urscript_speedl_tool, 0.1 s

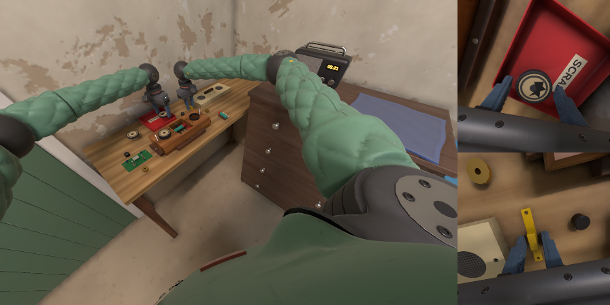R -235 528 828, 0 100 0, -63 0 -77, 26. L -363 502 720, 0 100 0, -92 0 38, 67. Base. Head -28 49. Camera 545, 0 76 65, 100 0 0

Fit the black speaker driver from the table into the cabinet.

speedl(in_tool([0.000, 0.000, 0.000, 0.00, 0.00, 0.00]), a=5) # right
rq_move(195) # right
speedl(in_tool([-0.002, 0.001, -0.025, 0.00, 0.00, 0.00]), a=5) # left
rq_move(99) # left
set_base([0.000, 0.000, 0.00])
set_head([0.00, 0.00])
